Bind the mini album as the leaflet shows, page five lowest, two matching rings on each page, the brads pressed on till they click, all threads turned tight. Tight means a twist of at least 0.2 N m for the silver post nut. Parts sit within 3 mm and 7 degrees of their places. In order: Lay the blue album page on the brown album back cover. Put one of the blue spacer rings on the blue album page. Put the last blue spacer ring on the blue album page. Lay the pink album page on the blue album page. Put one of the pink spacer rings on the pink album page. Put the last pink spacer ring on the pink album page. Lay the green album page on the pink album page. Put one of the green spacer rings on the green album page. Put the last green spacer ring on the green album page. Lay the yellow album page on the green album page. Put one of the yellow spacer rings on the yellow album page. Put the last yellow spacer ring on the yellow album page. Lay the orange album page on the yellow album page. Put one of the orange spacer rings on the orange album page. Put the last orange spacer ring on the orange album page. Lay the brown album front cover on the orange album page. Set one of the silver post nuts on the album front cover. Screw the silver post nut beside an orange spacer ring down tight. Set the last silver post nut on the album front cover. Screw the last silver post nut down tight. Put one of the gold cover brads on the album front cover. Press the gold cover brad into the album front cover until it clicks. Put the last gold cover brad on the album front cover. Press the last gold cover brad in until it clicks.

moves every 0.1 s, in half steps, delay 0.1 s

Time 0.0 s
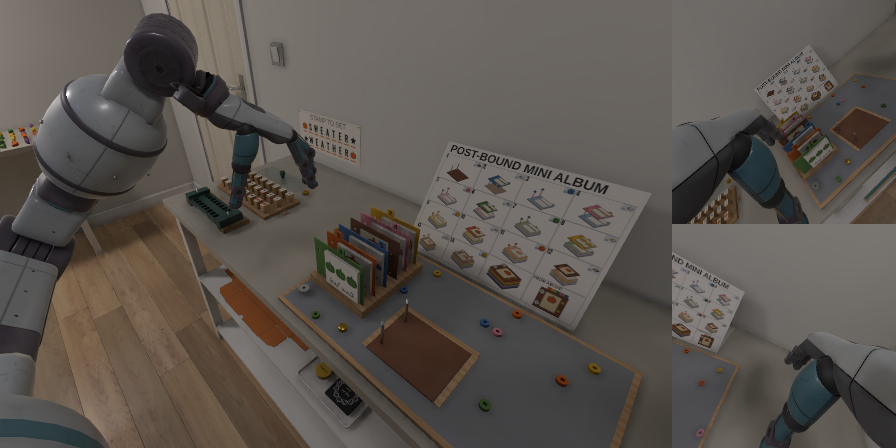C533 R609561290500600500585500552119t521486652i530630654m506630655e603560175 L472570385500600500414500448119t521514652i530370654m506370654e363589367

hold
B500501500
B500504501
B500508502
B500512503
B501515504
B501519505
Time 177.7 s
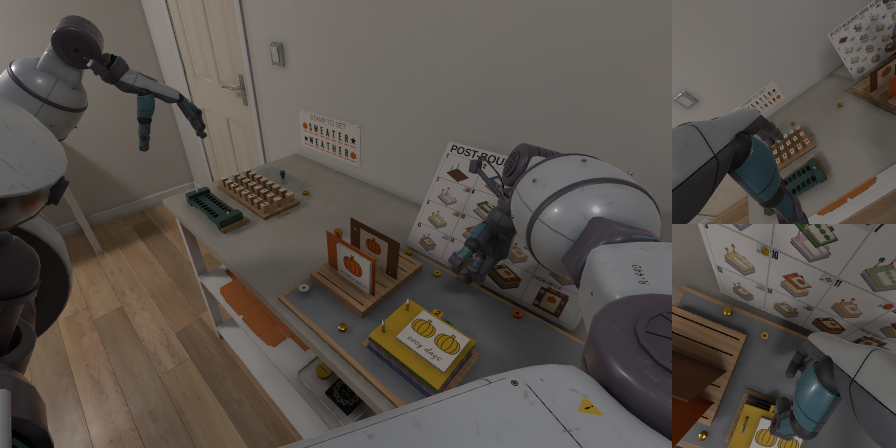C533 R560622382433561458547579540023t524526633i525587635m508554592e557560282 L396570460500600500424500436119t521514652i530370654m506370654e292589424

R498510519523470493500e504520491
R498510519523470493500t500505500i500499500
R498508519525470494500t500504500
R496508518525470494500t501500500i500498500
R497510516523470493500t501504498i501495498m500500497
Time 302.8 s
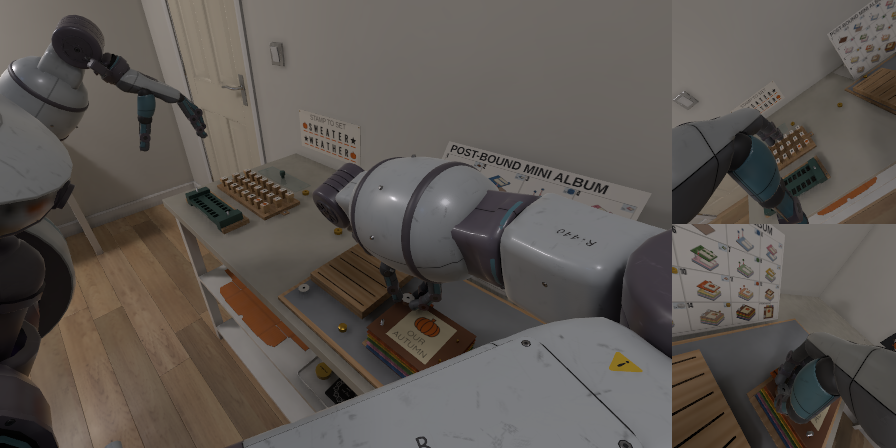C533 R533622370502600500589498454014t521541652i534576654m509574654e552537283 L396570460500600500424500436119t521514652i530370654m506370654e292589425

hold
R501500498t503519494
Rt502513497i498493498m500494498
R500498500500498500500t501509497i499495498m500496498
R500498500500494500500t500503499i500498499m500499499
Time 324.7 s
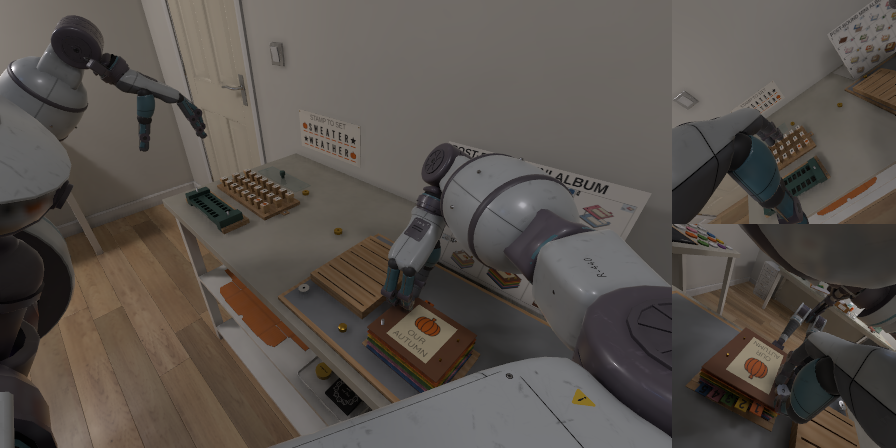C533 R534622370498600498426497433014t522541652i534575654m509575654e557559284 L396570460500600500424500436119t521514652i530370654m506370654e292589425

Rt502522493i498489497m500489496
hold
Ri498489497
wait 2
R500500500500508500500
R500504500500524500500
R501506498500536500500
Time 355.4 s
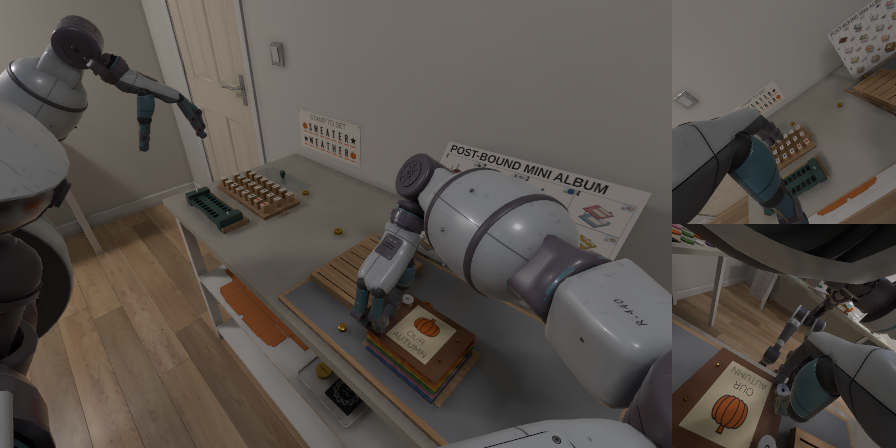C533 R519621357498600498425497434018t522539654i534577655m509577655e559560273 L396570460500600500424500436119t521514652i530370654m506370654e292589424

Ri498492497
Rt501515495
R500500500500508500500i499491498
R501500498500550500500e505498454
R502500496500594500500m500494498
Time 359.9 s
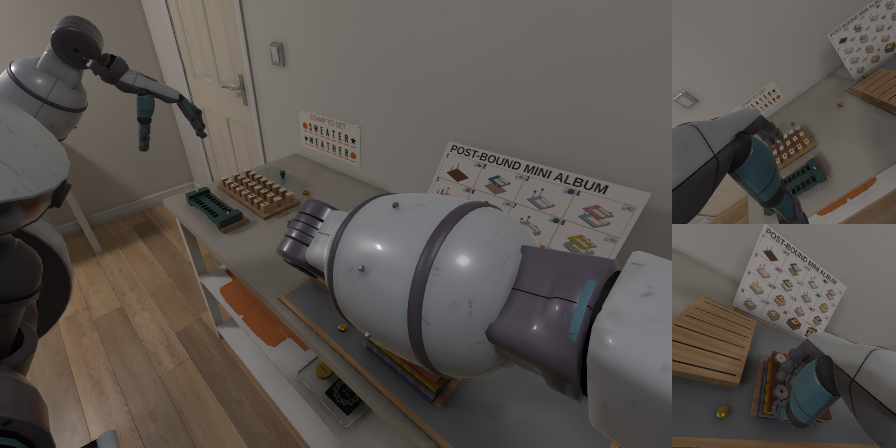C533 R519620356502600500581498558033t521531653i534585655m509585654e554535245 L396570460500600500423500436119t521514652i530370654m506370654e292589424

R503498497504412502500e493542376
R503500497504418502500
R504500500503424503500
R504502502503432503500e491520448
R504500502501438503500
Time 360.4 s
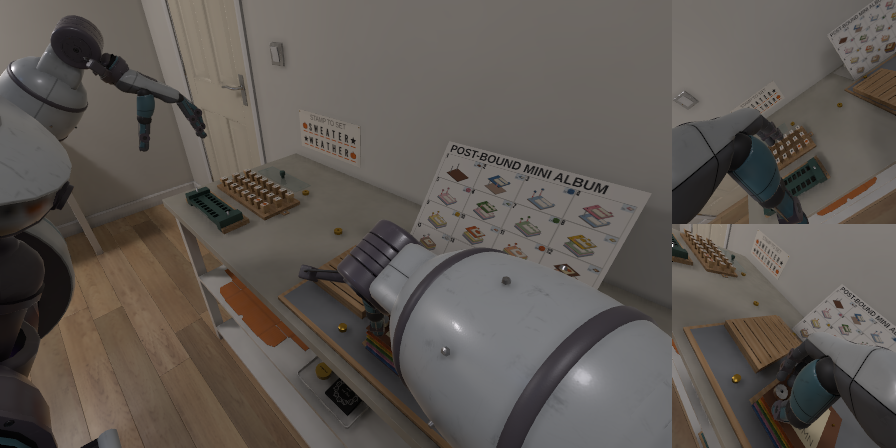C533 R519619356501600502522498597034t521531653i534585655m509585655e552543223 L396569460500600500424500436119t521514652i530370654m506370654e292589425

R502500501501440503500
R504500502501440503500e506540487
R504500502501440503500e513566495
R504502502501438503500e517578506
R504502502498438504500
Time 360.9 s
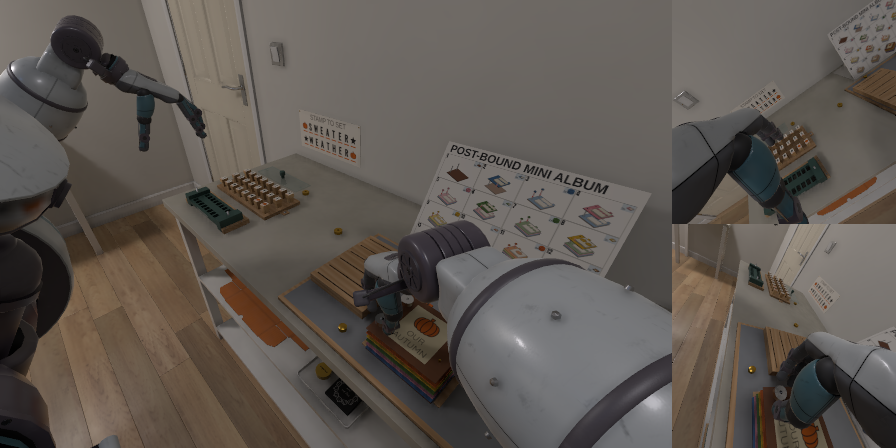C533 R520619356500600503468497595034t521531653i534585655m509585655e554554220 L396570460500600500424500436119t521514652i530370654m506370654e292589424

R502502501498432504500
R499502502499424502500
R500502504499420502500
R500502504497410501500e521522591
R500502504496396500500e520516616
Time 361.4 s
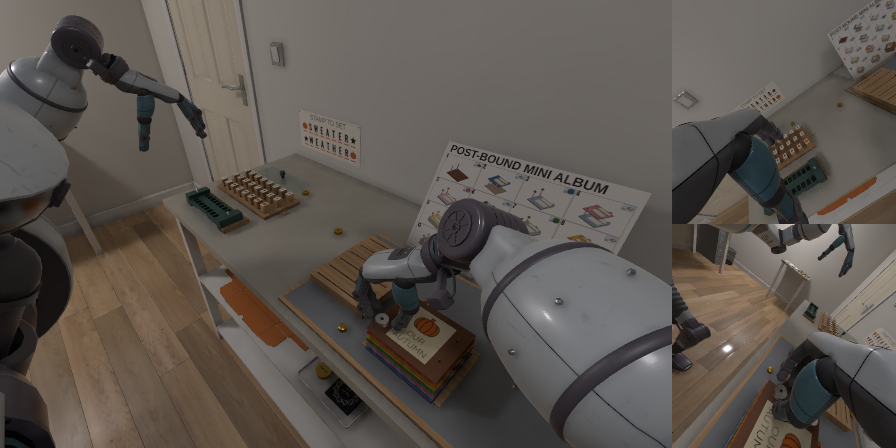C533 R520619356499600503415498552034t521531653i534585655m509585655e558562234 L396570460500600500424500436119t521514652i530370654m506370654e292589424

R498500505496384500500e516508630
R497500507496380500500e508502642
R496502505496378500500e499490642
R496504505496378500500e492484635
R497504503496408498500
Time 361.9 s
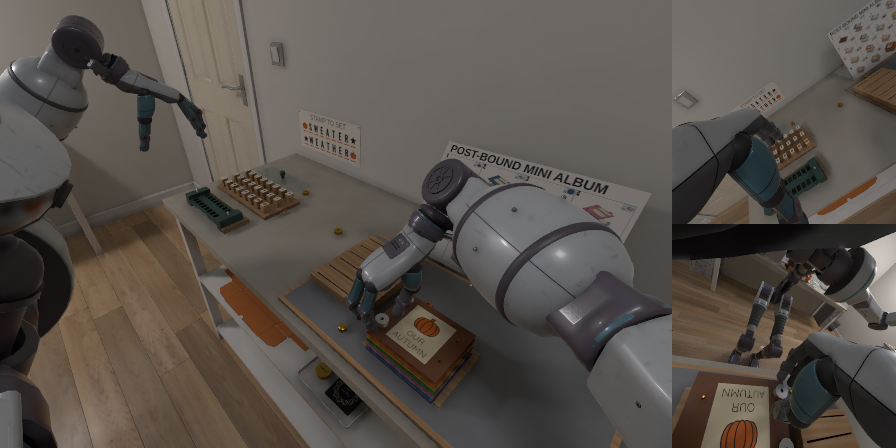C533 R520620357497600500413498450034t521531653i534585655m509585655e560562266 L396570460500600500424500436119t521514652i530370654m506370654e292589425

R497502503496454498500
hold
hold
Rt500502500m500499500
R500504500t500505500i500496500m500496500
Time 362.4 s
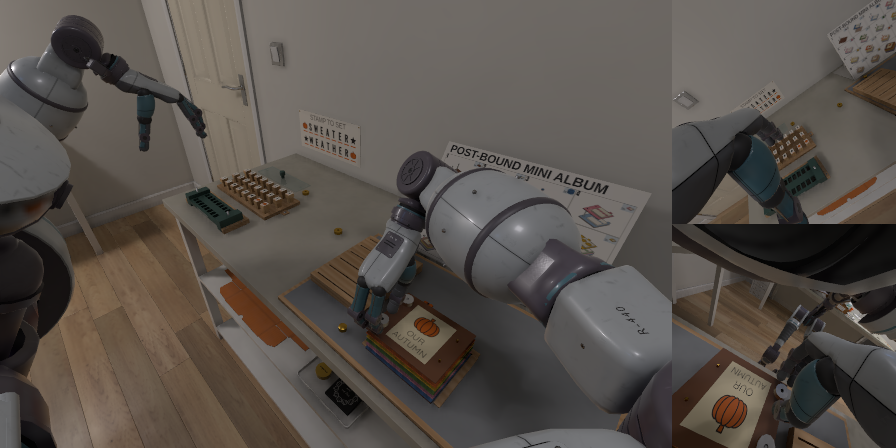C533 R519620357498600499425498434034t521531653i534585655m509585655e559562272 L396569459500600500423500436119t521514652i530370654m506370654e292589425

R500508500t500506500i500495500m500495500
R500508500t500505500i500495500m500495500
Rt500504500i500495500m500495500
Rt500504500i500495500m500495500
Rt500504500i500499500m500495500
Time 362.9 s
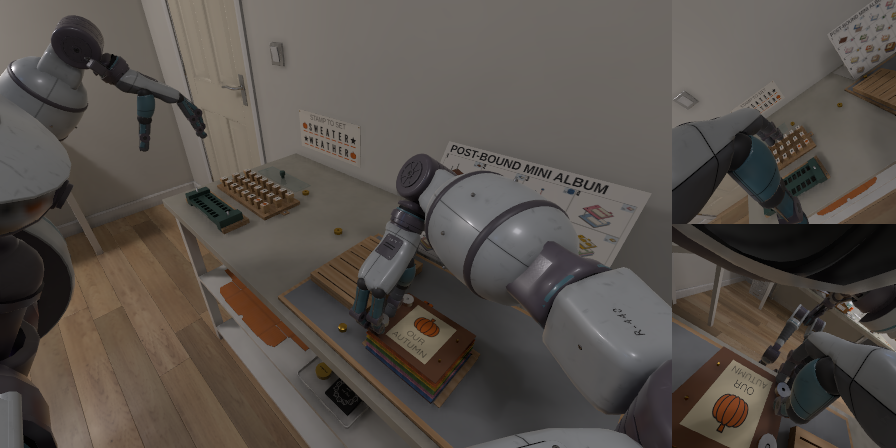C533 R519621358498600498425497434020t521538653i534579655m509578655e559563273 L396570460500600500424500436119t521514652i530370654m506370654e292589425

R500500500t500499500i500499500m500499500
Rt501508498i499495499m500496498
Rt502516495i499490497m500493496
Rm500492496
Rt501516495i499490497m500492497
hold
R501500498500508500500
R503500499500548500500e505498454
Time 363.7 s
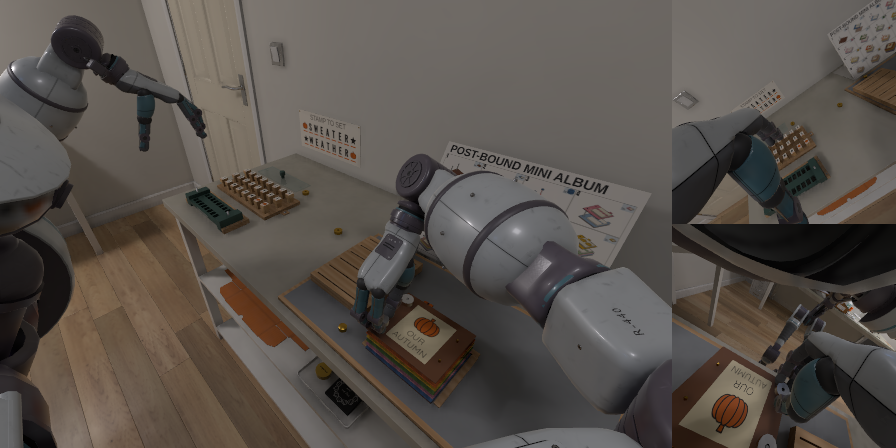C533 R519621358498600498424497436016t521540653i534577655m509576654e559563272 L396570460500600500424500436119t521514652i530370654m506370654e292589425

R503500497500594500500e508498409
R504500495500618500500t503518495i498490497m499492497e506498380
R502500495502622501500t504520494i497489497m499491497e500498364
R502500495502620501500t505522493i497488496m499490496
R502498495504618502500e484486365
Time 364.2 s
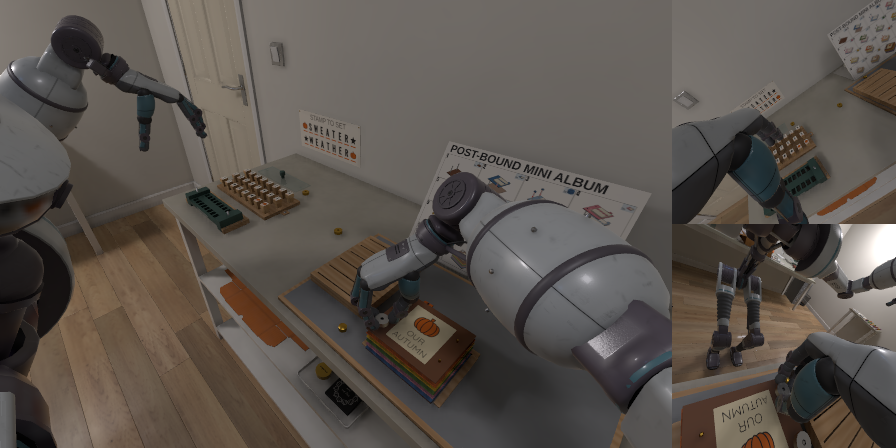C533 R520622357499600499403499526014t520541653i534577655m508575654e560562245 L396570460500600500423500436119t521514652i530370654m506370654e292589424

R500500496504606502500
R500498496504592502500t505521493
R497500497504582502500e480478427 Le500498500
R497498497504574500500
R496498498503568499500
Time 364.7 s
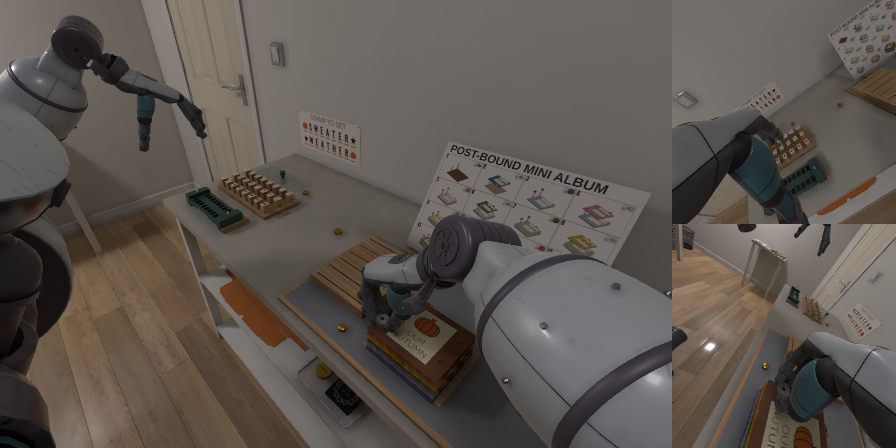C533 R520622356499600501453498588014t520542653i534577655m508574654e555556223 L396570460500600500424500436119t521514652i530370654m506370654e292589424

R496498498502564501500
R496498498502562501500
R496498498501562498500
R496500498501564498500
R496498500501564498500t506521492i497487495
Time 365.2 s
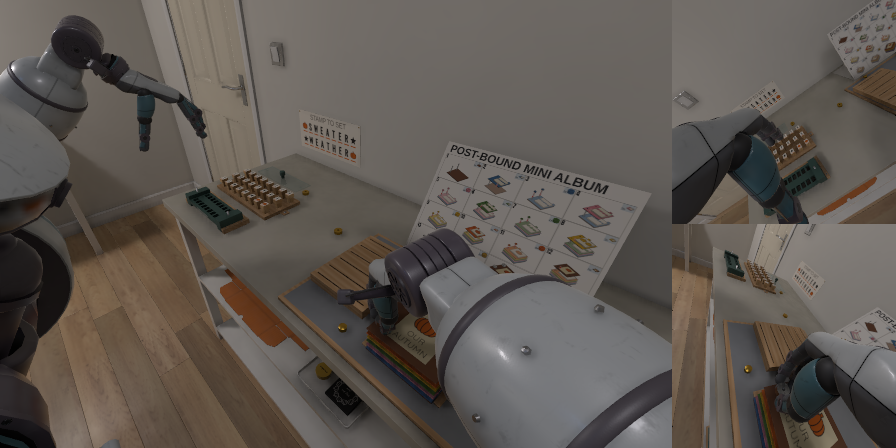C533 R520622356499600502508498600014t520541653i534577655m508574654e553553220 L396570460500600500424500436119t521514652i530370654m506370654e292589424

R496498500501566498500
R496500500501574498500e511486558
R496500500500582500500
R497498503498586499500e515466603
R496498505498594499500
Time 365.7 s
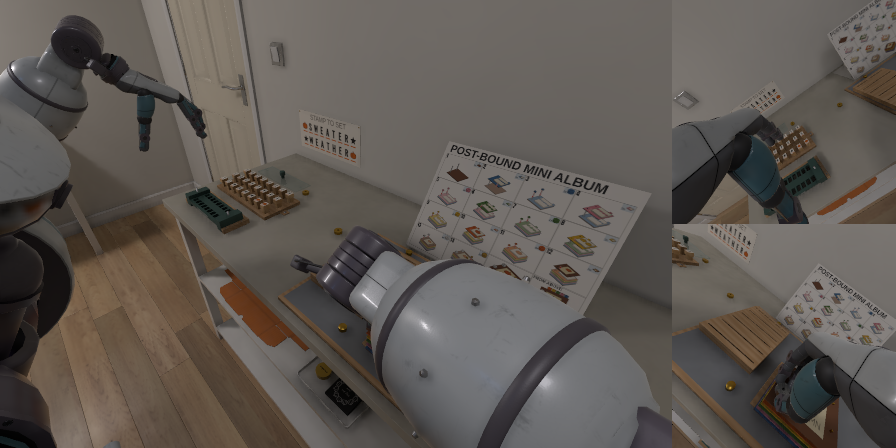C533 R519622356500600503569498572014t521541652i534577654m508574654e556550234 L396570460500600500424500436119t521514652i530370654m506370654e292589424

R496498505497600497500e509464651
R496500505496608498500e498470664
R498500505496614498500
R498500505496616498500e484488647
R498500505495614498500e468444628
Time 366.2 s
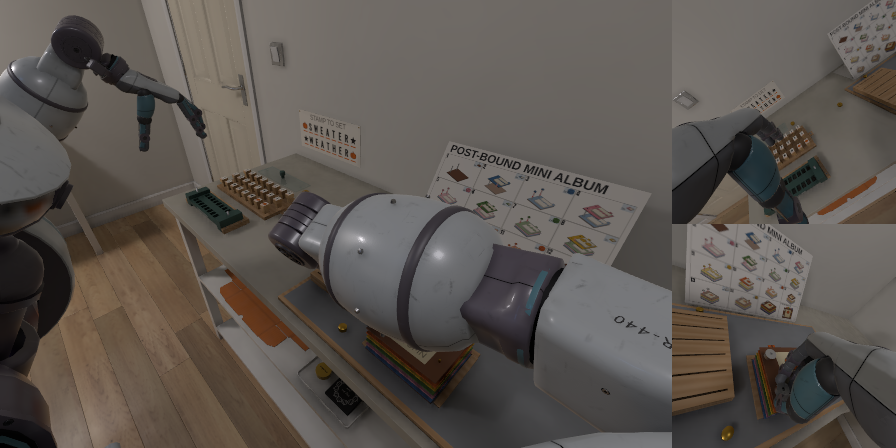C533 R518622356501600502600499494014t522541652i534577654m508574654e557545264 L396570460500600500424500436119t521514652i530370654m506370654e292589425

R498498505495584498500e465432592
Rt504522493m501493497
R500500500498510499500
hold
Rt504521493i498486496
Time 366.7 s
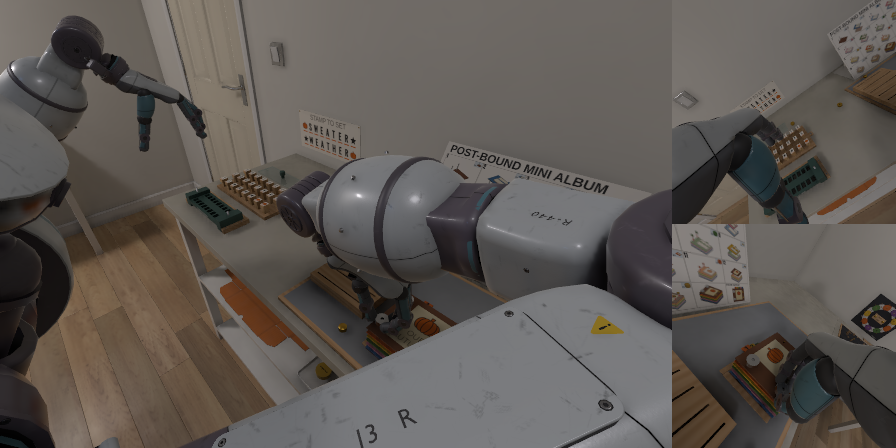C533 R518622357502600500586498448014t521541653i534577654m509574654e552536282 L396570459500600500424500436119t521514652i530370654m506370654e292589424

Rt503514496i498490497m500496498e497494503
R499498502498496499500t501506498i499495499m500498499e496484500
R500498500500490500500t500499500i499500500m500499500e494478495
R500496500500490500500m500500499e491472496
R500494500500492500500t500499500i500501500m500501500e488466497
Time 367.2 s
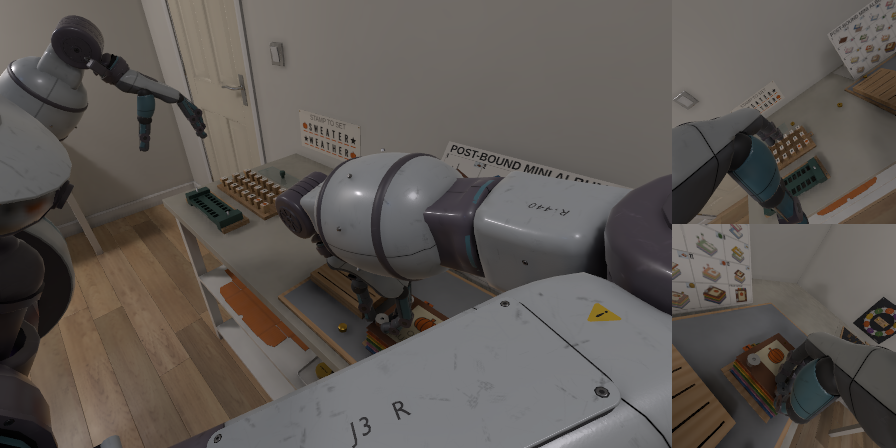C533 R518622357503600499588497453017t521539653i534579655m509575654e551532281 L396569460500600500423500436119t521514652i530370654m506370654e292589424

R499490502500468500500e495472476
R500488500500428500500t500499500i500502499m500502500e513496433
R502490496502396501500t500495500i500505499m500506499
R501496494502384501500t500493500i500507499m500509499e524524359
R501498494502384501500t500494500i500505500m500507500
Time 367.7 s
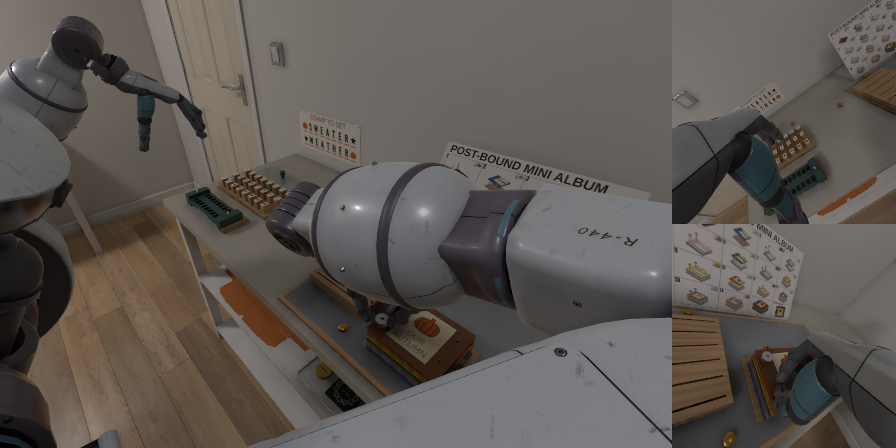C533 R518620357502600500599498516028t521535653i534584654m509582654e553532262 L396570460500600500423500436119t521514652i530370654m506370654e292589424

R502498496502390501500i500501501e507536343
R503500497504400502500
R503500499504408502500e493544374
R503500499504416502500t500499501
R504500500504422502500e488528415
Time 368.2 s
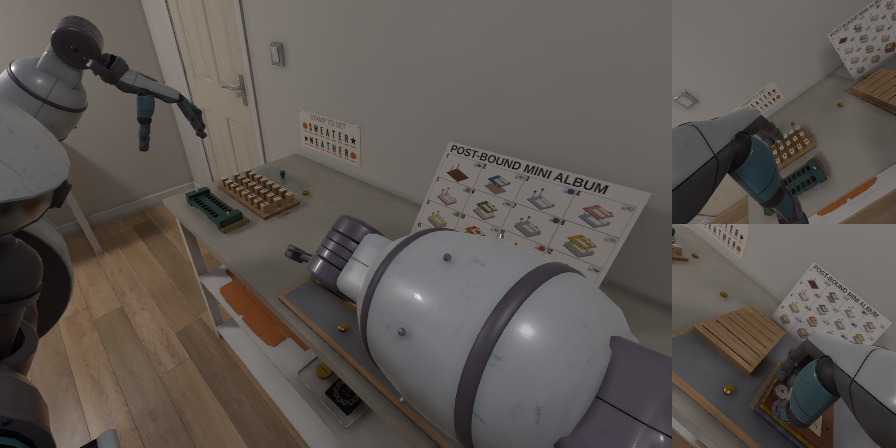C533 R519619356502600501550498587033t521532653i534585655m509586654e553541230 L396569460500600500423500436119t521514652i530370654m506370654e292589424

R503502499503430503500
R503500499501436503500
R503500499501440503500
R504500502501440503500e503530484
R505502502501440503500e511556496
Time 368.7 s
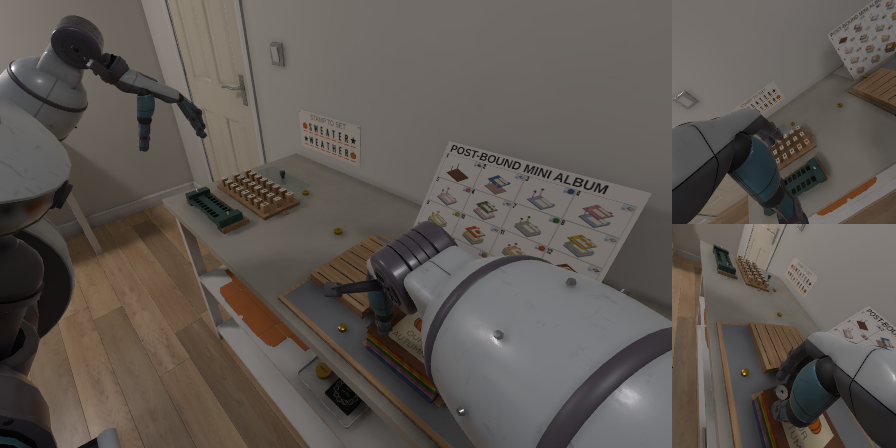C533 R519619356501600503493498600034t521531654i534585655m509586654e552546220 L396570460500600500423500436119t521514652i530370654m506370654e292589424

R505502502498438504500e516566507
R504502502498438504500
R501502503499434502500
R501502503499428502500
R501502503499422502500
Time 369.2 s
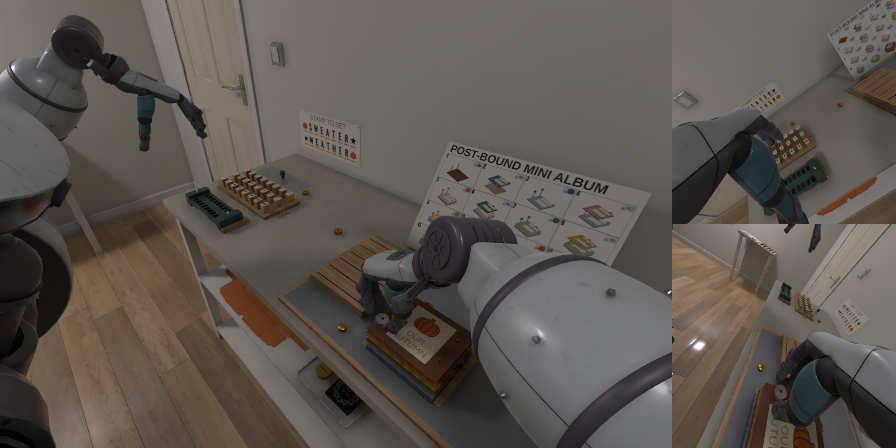C533 R520619356500600503438498579034t521531654i534585655m509586654e556558226 L396570460500600500424500436119t521514652i530370654m506370654e292589424

R501502503497414501500e519520583
R500502504497400501500
R498500505497388501500e517510628
R496502505496380500500
R496502505496378500500e503494640
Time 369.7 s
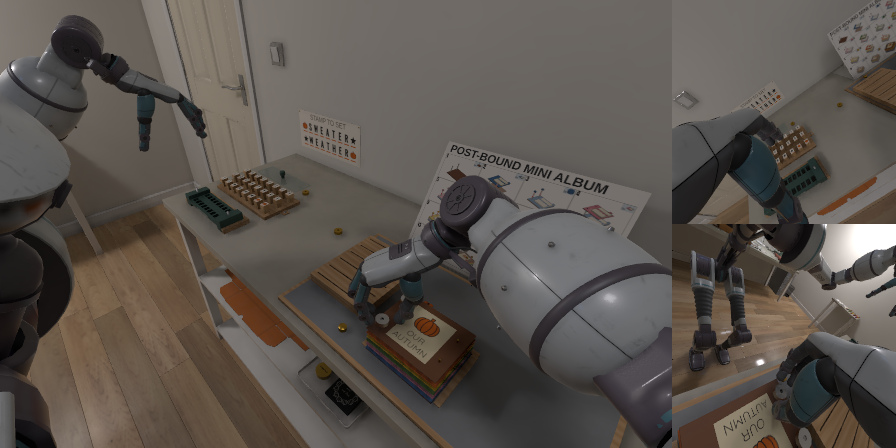C533 R520619357498600502400498498034t521531654i534585655m509586654e560563251 L396570460500600500424500436119t521514652i530370654m506370654e292589424

R497504503496378498500e494482635
R498502504496396498500
R497502503495440498500e492490567
hold
R501500498
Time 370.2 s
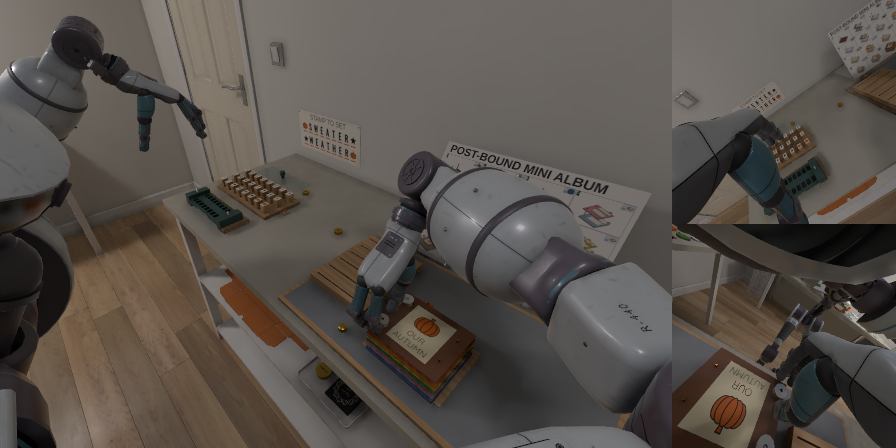C533 R519620358498600499425497434034t521531654i534585655m509586654e559560272 L396570460500600500424500436119t521514652i530370654m506370654e292589424

R503500499498500499500
R500500500
R500502500t500504500i500496500m500498501
R500506500t500506500i500494500m500496501
R501508498t500506500i500494500
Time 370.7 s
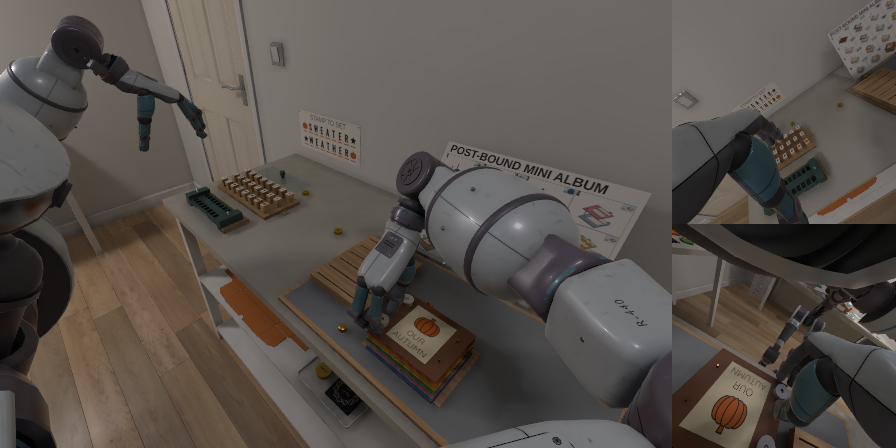C533 R519621357498600498425497434028t521534654i534582655m509584655e559561273 L396570460500600500424500436119t521514652i530370654m506370654e292589424

Rt500506500i500493500m500494500
Rt500505500i500493500m500494500
Rt500505500i500493500m500494500
Rt500500499i499499499m500494499
Rt500504499i499495499m500498499
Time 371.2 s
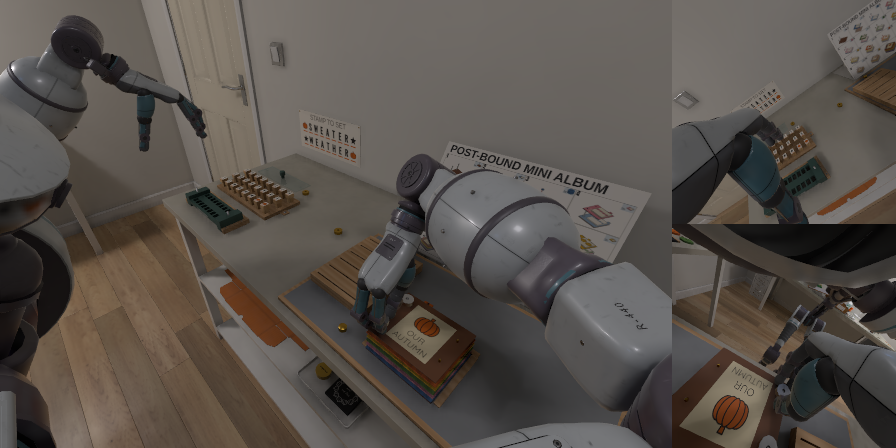C533 R519621357498600498425497434017t521538654i535576656m509576655e559561272 L396570460500600500424500436119t521514652i530370654m506370654e292589424

Rt501513496i498491497m500495497
Rt502520494i498488496m500493496
hold
hold
Ri498490497
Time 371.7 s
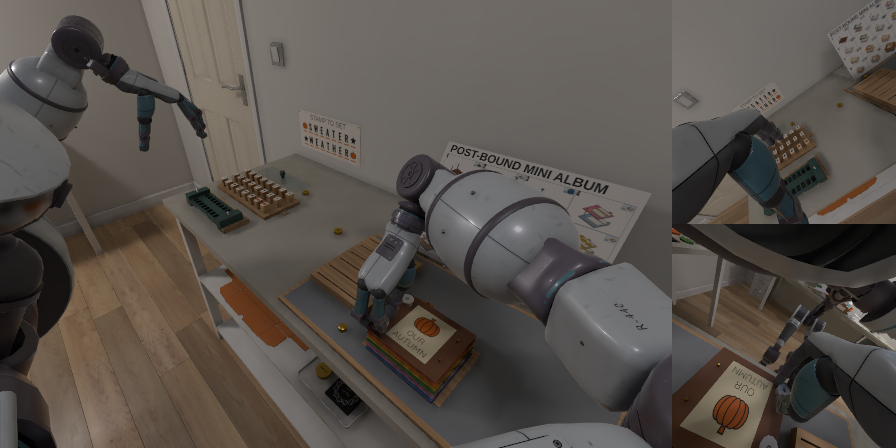C533 R519622357498600498425497434014t521540653i534574655m509576654e559561272 L396570460500600500424500436119t521514652i530370654m506370654e292589424

hold
hold
R499498502
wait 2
R500498500500548500500t503520494i497488496m499491497e505498454
R501500498501598498500t502518495m499492497
R502500495502622501500t502519494e507504378
R502498496502622501500t502521493i497486495m500491496e500496368
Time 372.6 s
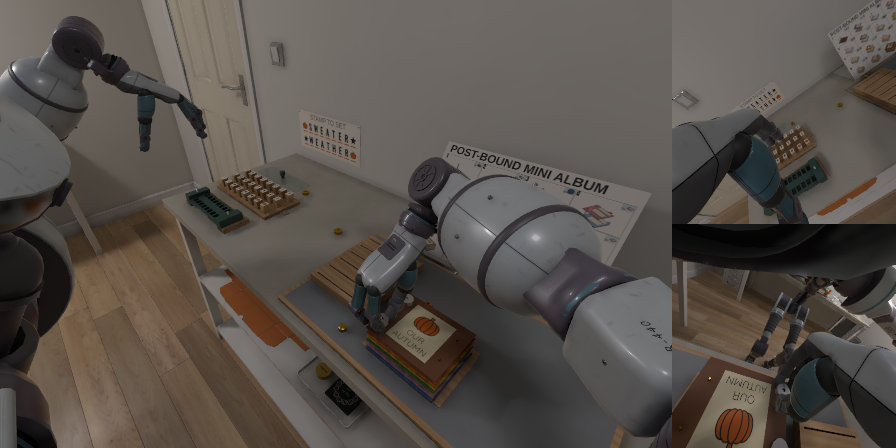C533 R520622357499600498404498472014t522540653i534575655m509575654e560561258 L396570460500600500423500436119t521514652i530370654m506370654e292589424

R501498498502620501500t503524492i497485495m500490496
R501498498504618502500e484486370
R502498496504604502500t502524492
R499498497504590502500
R497500497504582502500e479478429
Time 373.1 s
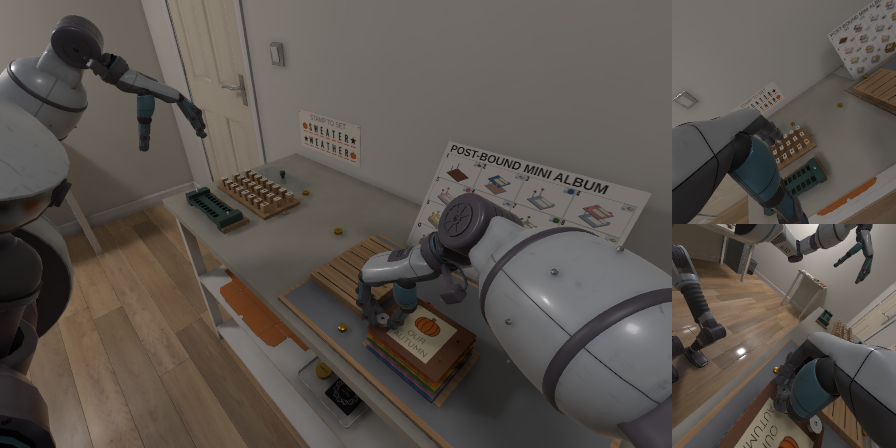C533 R520621357498600500425499566014t521541653i534574655m509575654e557558230 L396569459500600500424500436119t521514652i530370654m506370654e291589424

R498498499504574500500
R497498497503566499500
R497498497502564501500e486472474
R498500499502562501500e490482482
R496500498501562498500
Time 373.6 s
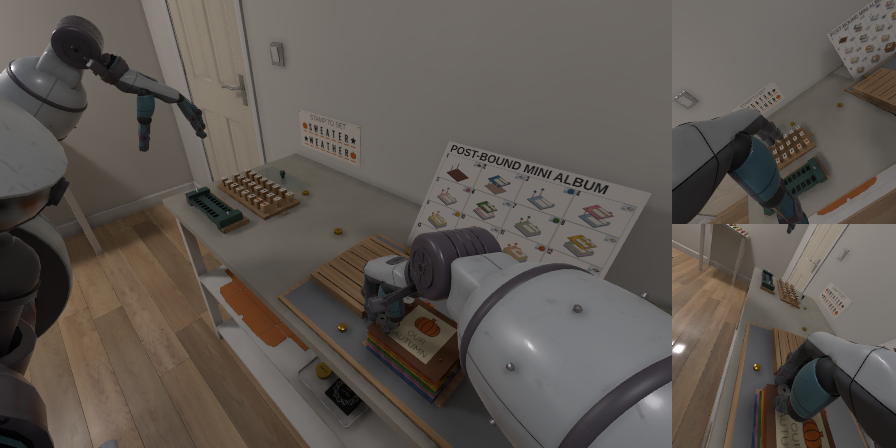C533 R519622356499600502479498598014t521541653i534574655m509575654e553551220 L396570460500600500423500436119t521514652i530370654m506370654e292589424

R496498498501564498500
R496498498500564500500
R498498499500566500500
R497500501499574497500e514486552
R497500501499580497500
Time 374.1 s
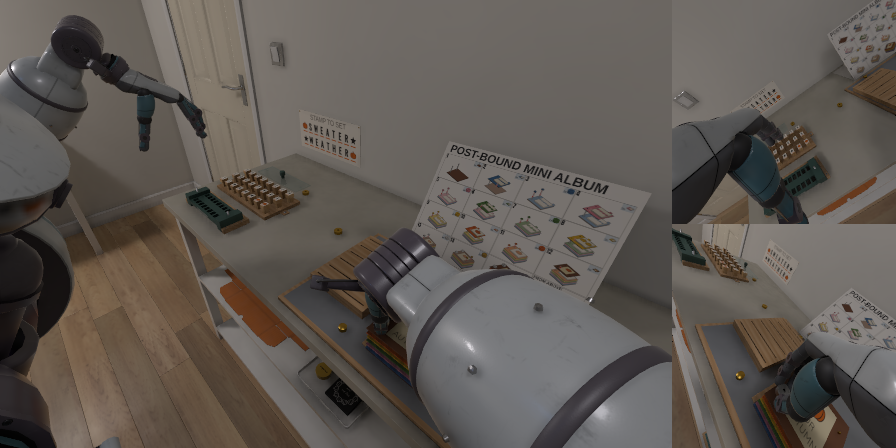C533 R519622356499600502530498595014t521541653i534574655m509575654e554550223 L396570460500600500424500436119t521514652i530370654m506370654e292589424

R497500503499586497500e515470603
R497500503498594499500e511464630
R497500503496604498500e505458654
R497500503496610498500
R498500504495614498500e492482659
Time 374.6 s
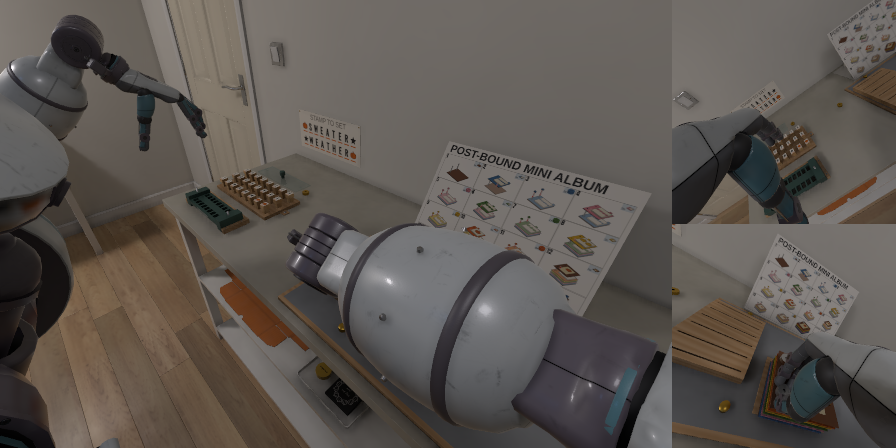C533 R519622356501600503594498535014t521541653i534574655m509575654e557543256 L396570459500600500424500436119t521514652i530370654m506370654e292589425

R498500504494616499500e480470647
R498500504494616499500e458424632
R497500503495584498500e457416590
R497498501495538498500
hold
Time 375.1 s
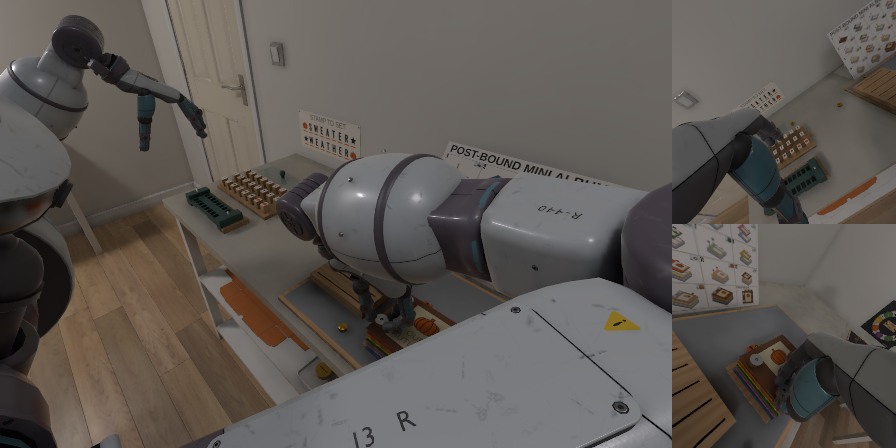C533 R518622357502600500588498452014t521541653i534574655m509576654e551531281 L396570460500600500424500436119t521514652i530370654m506370654e292589424

hold
R498500499500500500500t503523492i498486495
Rt503517495i498489496m499493497
Rt502511497i499493498m500495498
R498498499499494502500t500502500i499499500m500499500
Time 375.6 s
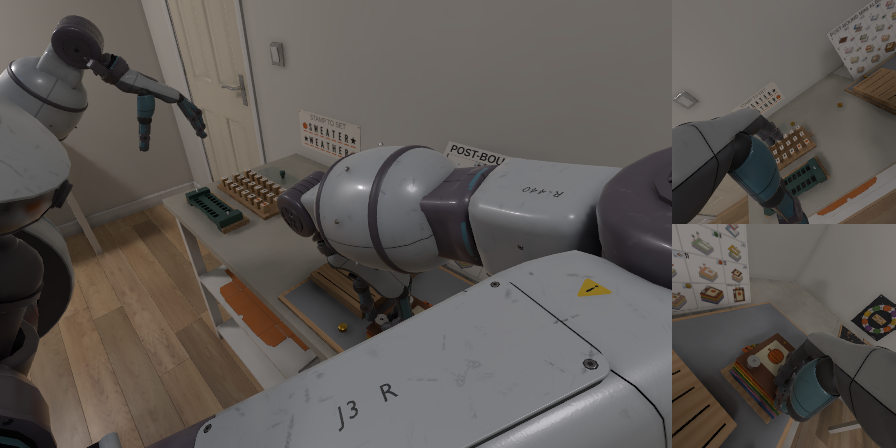C533 R518622357503600499586497449014t521541653i535574655m509576654e550530282 L396570460500600500424500436119t521514652i530370654m506370654e292589424

R498498499500490500500t499500500i499501500m501500500
R500496500500492500500t499499500m500501500
R500492500500484500500i499500499e497486488
R500488500500448500500t500499499i500500499m500501499e503482455
R499488497500410500500t500497499i500503499m500503499e512490415
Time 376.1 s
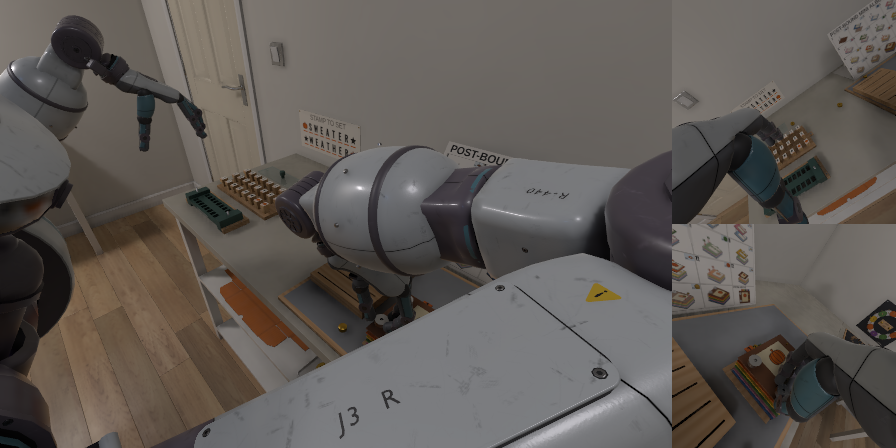C533 R518621357502600499592498460018t520539654i534577655m509578655e550528278 L396570460500600500424500436119t521514652i530370654m506370654e292589424

R499494493500388500500t500493500i500508500m500507499e520506377
R501498494502384501500t501492500i500509500m500509500
R502500495502388501500t501495500m500505500e516538343
R503500497504394502500i500502500m500501501e506542342
R503498497504404502500
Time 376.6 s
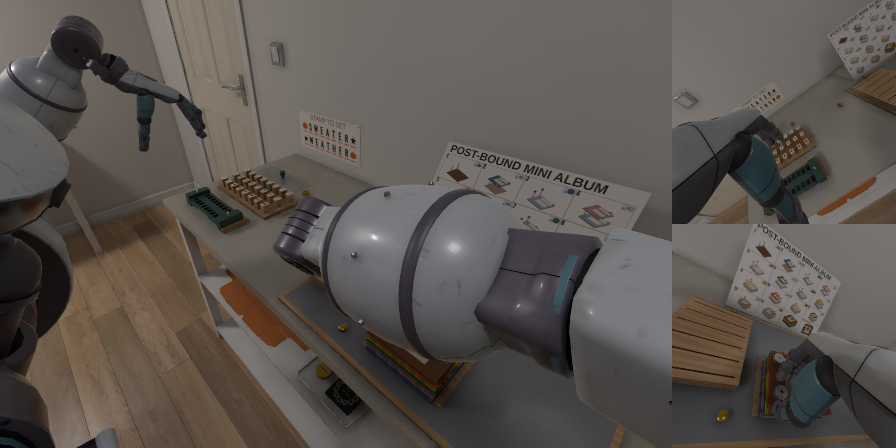C533 R518620356502600500585498553034t521531653i534585655m509586654e553533244 L396570460500600500423500436119t521514652i530370654m506370654e292589424

R503498497504412502500m500499500e494542379
R503500497504418502500
R503500499503426503500
R504500500503434503500e490516449
R504500502501440503500
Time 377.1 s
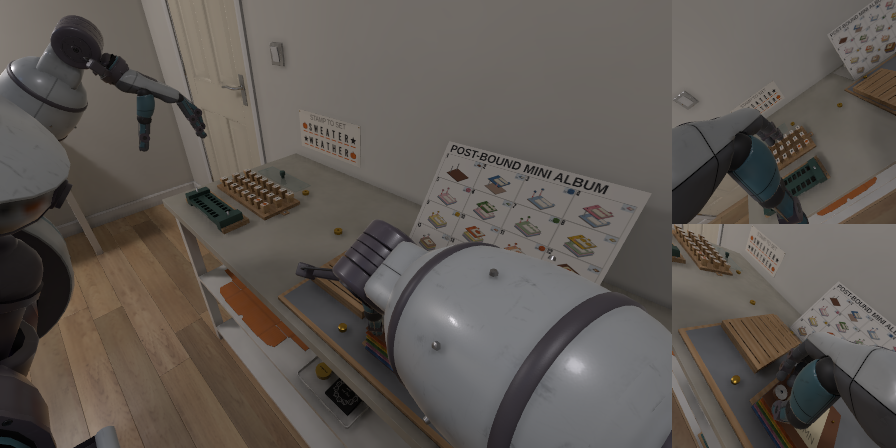C533 R519619356502600501532498595033t521531653i534585655m509585654e552540225 L396570460500600500423500436119t521514652i530370654m506370654e292589424

R504500502501442503500e502530481
R504500502501440503500e511558485
R505502502501440503500e517576492
R504502502501440503500e516570507
R504502502499440502500
